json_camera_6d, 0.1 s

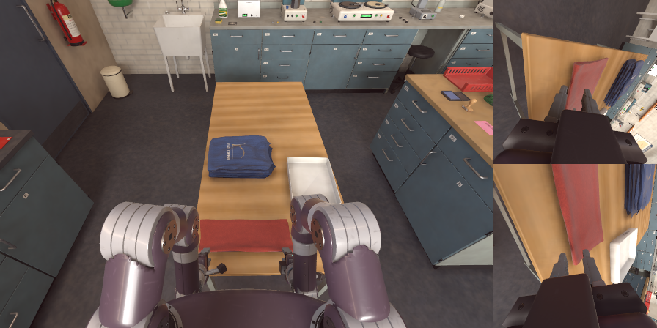R 156 361 896, -7 -5 100, 1 -100 -5, 31. L -157 362 898, 7 -6 100, -5 -100 -5, 31. Base. Head 0 48. Camera 1765, 0 -67 -74
{"right": {"position": [0.156, 0.361, 0.896], "rotation": [-0.997, -0.002, -0.072, 0.006, -0.999, -0.045], "gripper": 0.031}, "left": {"position": [-0.157, 0.362, 0.898], "rotation": [-0.997, 0.044, 0.070, -0.048, -0.997, -0.055], "gripper": 0.031}, "base": [0.000, 0.000, 0.000], "head": [0.001, 0.838]}

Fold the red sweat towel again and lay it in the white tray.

{"right": {"position": [0.156, 0.360, 0.896], "rotation": [-0.997, -0.012, -0.075, 0.015, -0.999, -0.041], "gripper": 0.031}, "left": {"position": [-0.157, 0.362, 0.898], "rotation": [-0.997, 0.044, 0.070, -0.048, -0.997, -0.055], "gripper": 0.031}, "base": [0.000, 0.000, 0.000], "head": [0.001, 0.838]}
